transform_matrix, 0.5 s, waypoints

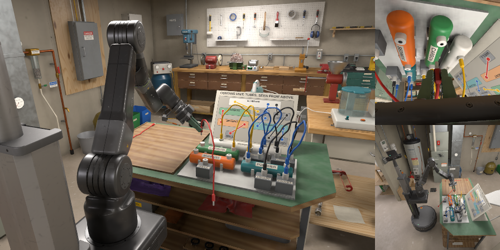R 604 -77 1035, 20 -67 -72, 97 26 2, 13. Base. Camera -433 -467 1445, 86 37 -33, 39 -92 -2
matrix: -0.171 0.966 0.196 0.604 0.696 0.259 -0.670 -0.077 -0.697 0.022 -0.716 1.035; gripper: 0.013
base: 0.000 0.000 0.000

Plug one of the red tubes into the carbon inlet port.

matrix: -0.194 0.964 0.181 0.620 0.692 0.265 -0.671 -0.076 -0.695 -0.005 -0.719 1.003; gripper: 0.000
